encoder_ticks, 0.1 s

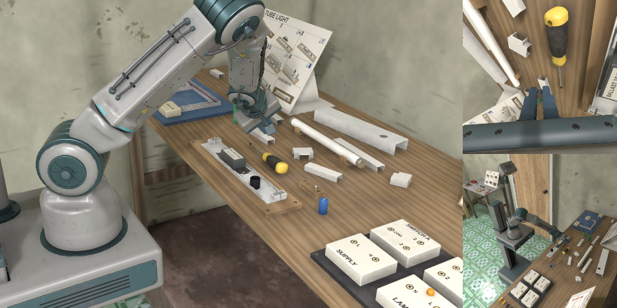R joints 28 44 54 119 50 -16 -137, 611 197 956, 57 41 -72, -82 18 -55, 8. Torso joints 537. Base. Camera -136 -902 1528, 45 78 -44, 87 -50 1
2366,2546,2661,3398,2615,1864,489,8,537,0,0,2048

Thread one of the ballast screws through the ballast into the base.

2250,2483,2515,3361,2532,2066,340,8,536,0,0,2048
